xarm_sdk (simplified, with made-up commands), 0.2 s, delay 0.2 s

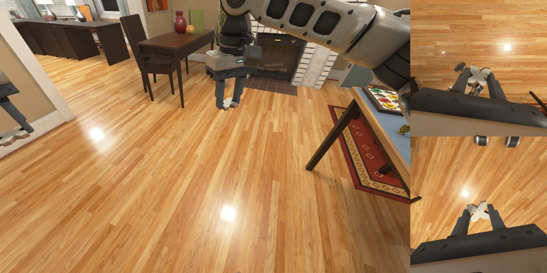R 471 -141 234, 0 1 -100, -26 96 1, 40. L 430 329 234, 0 0 -100, 69 -72 0, 40. Base. Camera 123 -16 443, 73 -13 -67, -18 -98 0
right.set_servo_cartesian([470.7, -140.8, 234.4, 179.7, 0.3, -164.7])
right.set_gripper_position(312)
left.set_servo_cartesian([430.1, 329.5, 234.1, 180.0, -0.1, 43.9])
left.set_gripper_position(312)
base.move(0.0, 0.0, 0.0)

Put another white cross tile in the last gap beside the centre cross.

right.set_servo_cartesian([470.2, -140.4, 234.8, 179.8, 0.4, -164.7])
right.set_gripper_position(237)
left.set_servo_cartesian([429.5, 329.8, 234.4, 179.9, -0.2, 43.9])
left.set_gripper_position(235)
base.move(7.0, -0.1, -0.5)
